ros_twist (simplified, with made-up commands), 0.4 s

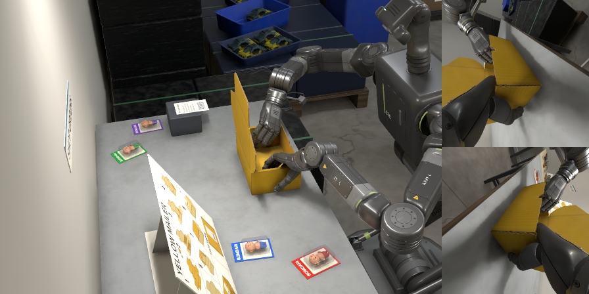R 489 -167 23, 57 -7 -82, 4 100 -6, 4, tips 17 37 124, 21 55 124, 4 56 123, -12 56 122, -27 58 109. L 493 59 24, 56 2 -83, -1 100 1, 14, tips 17 -33 124, 21 -62 124, 4 -64 124, -12 -65 121, -27 -68 109. Base. Camera 842 1309 1085, -12 -81 -58, -98 18 -5

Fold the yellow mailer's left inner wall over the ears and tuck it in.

right_twist: {linear: {x: 0.002, y: 0.000, z: -0.001}, angular: {x: 0.00, y: 0.00, z: 0.00}}
right_gripper: {position: 0.009}
right_thumb: {thumb_x: -0.007, thumb_y: -0.080, thumb_z: 0.035}
right_index: {index_x: 0.002, index_y: 0.042, index_z: 0.015}
right_middle: {middle_x: -0.001, middle_y: 0.022, middle_z: 0.007}
right_ring: {ring_x: -0.004, ring_y: 0.013, ring_z: 0.002}
right_little: {little_x: 0.000, little_y: 0.008, little_z: 0.000}
left_twist: {linear: {x: 0.004, y: 0.001, z: 0.004}, angular: {x: 0.00, y: 0.00, z: 0.00}}
left_gripper: {position: 0.026}
left_thumb: {thumb_x: -0.006, thumb_y: 0.030, thumb_z: 0.003}
left_index: {index_x: 0.000, index_y: -0.014, index_z: 0.002}
left_middle: {middle_x: 0.000, middle_y: -0.010, middle_z: 0.003}
left_ring: {ring_x: 0.000, ring_y: -0.008, ring_z: 0.000}
left_little: {little_x: 0.000, little_y: -0.008, little_z: 0.000}
cmd_vel: {linear: {x: 0.000, y: 0.000}, angular: {z: 0.000}}
